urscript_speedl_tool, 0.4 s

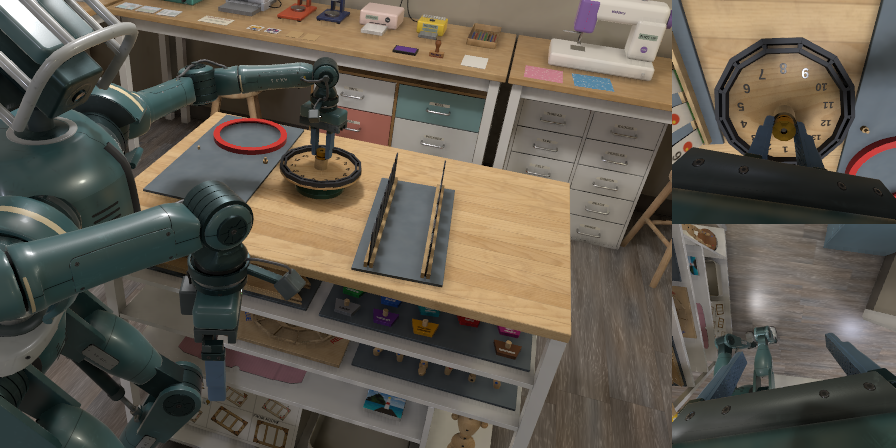R -101 582 565, 0 100 0, 3 0 -100, 110. L 16 732 1431, 2 100 0, -88 1 48, 29. Base. Camera 835, 4 55 83, 100 -7 0

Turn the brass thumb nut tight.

speedl(in_tool([0.000, 0.000, 0.000, 0.00, 0.00, 0.00]), a=5) # right
rq_move(0) # right
speedl(in_tool([-0.002, -0.001, -0.002, 0.00, 0.00, -0.01]), a=5) # left
rq_move(158) # left
set_base([0.000, 0.000, 0.000])
